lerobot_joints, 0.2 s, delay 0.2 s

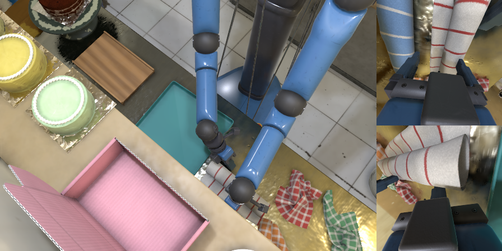R joints -31 18 66 29 -62 34, 495 147 841, 11 56 -82, -17 -80 -58, 0. L joints 1 28 66 -1 -95 -101, 604 224 893, 0 1 -100, -98 18 1, 94. Torso joints 766. Base. Camera 769 198 2078, -25 -22 -94, -53 85 -5
{"right_j1.pos": -31.2, "right_j2.pos": 17.6, "right_j3.pos": 66.1, "right_j4.pos": 28.9, "right_j5.pos": -61.6, "right_j6.pos": 33.9, "right_grip.pos": 0, "left_j1.pos": 0.6, "left_j2.pos": 28.4, "left_j3.pos": 66.1, "left_j4.pos": -0.6, "left_j5.pos": -94.7, "left_j6.pos": -100.8, "left_grip.pos": 100, "t1.pos": 765.9, "forward.pos": 0.0, "left.pos": 0.0, "turn_left.pos": 0.0}

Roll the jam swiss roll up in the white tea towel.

{"right_j1.pos": -31.7, "right_j2.pos": 19.5, "right_j3.pos": 63.4, "right_j4.pos": 28.9, "right_j5.pos": -60.7, "right_j6.pos": 33.9, "right_grip.pos": 0, "left_j1.pos": 0.6, "left_j2.pos": 28.4, "left_j3.pos": 66.1, "left_j4.pos": -0.6, "left_j5.pos": -94.7, "left_j6.pos": -100.8, "left_grip.pos": 100, "t1.pos": 765.9, "forward.pos": 0.0, "left.pos": 0.0, "turn_left.pos": 0.0}
